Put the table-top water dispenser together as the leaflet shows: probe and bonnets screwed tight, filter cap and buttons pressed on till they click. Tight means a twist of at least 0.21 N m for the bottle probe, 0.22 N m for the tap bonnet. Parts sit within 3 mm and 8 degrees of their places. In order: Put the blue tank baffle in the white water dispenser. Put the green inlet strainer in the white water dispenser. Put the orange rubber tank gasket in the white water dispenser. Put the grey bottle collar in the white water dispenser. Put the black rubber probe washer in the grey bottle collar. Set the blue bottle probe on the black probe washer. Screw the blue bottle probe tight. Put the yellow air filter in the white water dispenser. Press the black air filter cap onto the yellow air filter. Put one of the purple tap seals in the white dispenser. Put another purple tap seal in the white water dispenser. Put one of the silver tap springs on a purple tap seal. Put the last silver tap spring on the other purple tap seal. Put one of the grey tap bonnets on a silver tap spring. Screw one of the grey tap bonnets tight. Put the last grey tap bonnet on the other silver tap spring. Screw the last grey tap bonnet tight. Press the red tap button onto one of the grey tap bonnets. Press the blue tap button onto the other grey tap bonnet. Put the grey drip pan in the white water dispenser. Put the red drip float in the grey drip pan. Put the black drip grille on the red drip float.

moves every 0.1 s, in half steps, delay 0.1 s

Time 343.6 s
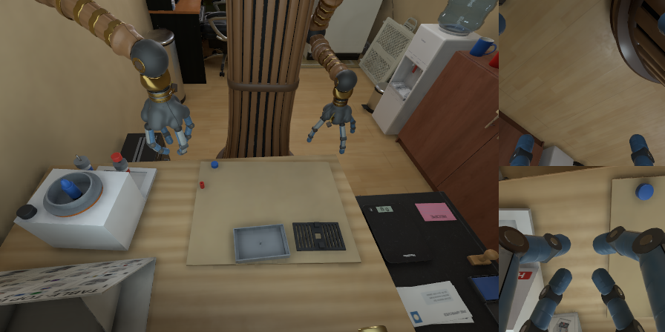C549 R447638388500600500569500428042t500469679i531500679m500531679r469500679e366525435 L606686462511599500403510478196t500610679i610500679m500390679r390500679e584609564

R583556537e540568448
R577554537
R569552533
R553546524
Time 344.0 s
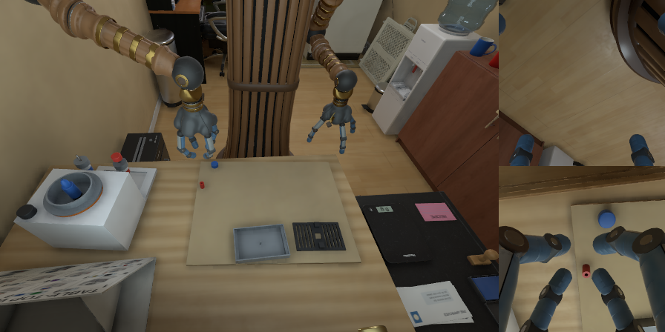C549 R465650395500600500569500428042t500469679i531500679m500531679r469500679e374540424 L606686462511599500403510478196t500610679i610500679m500390679r390500679e584609564

R535536517
R518520511
hold
hold
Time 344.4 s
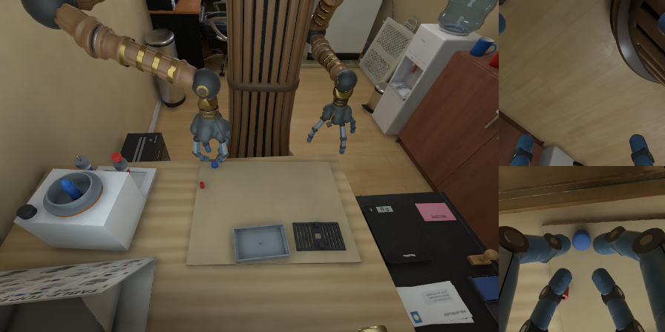C549 R473659399500600500569500427042t500469679i531500679m500531679r469500679e380549420 L606686462511599500403510478196t500610679i610500679m500390679r390500679e584609564

hold
hold
R500512500
R500528500
